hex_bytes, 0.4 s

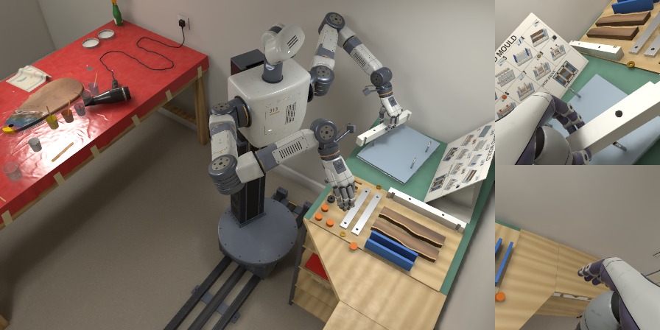R 303 1074 856, 0 100 0, 53 0 -85, 96, tips 15 -12 123, 21 106 124, 4 106 125, -13 107 122, -28 104 102. L 635 1305 1430, 0 100 -1, -56 1 83, 24, tips 14 -25 124, 23 -64 126, 5 -64 125, -10 -42 56, -22 -42 51. Base. Camera 2296, 1 74 67, 100 -1 0

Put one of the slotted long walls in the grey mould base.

80080080080080080000080080080080080080080080080080080080080080080066F8DC8BA7E67FA5CEE82800800800800800800800800800800800800800800800800800800
